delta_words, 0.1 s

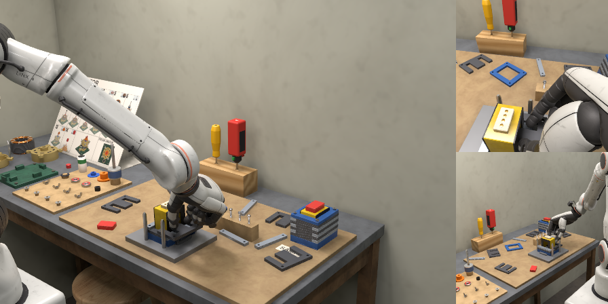R -125 616 1258, -38 86 35, 75 6 66, 9, tips 20 45 176, 22 88 178, 9 62 104, -14 58 93, -30 56 83. Base. Camera 1496, -1 33 94, 100 2 0

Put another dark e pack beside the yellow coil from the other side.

R right 8 up 5 near 9 tipaway 2 ccw 4 tipright 1 open 1t502499500i500500500m500500501r500499500l500499501 B500500500
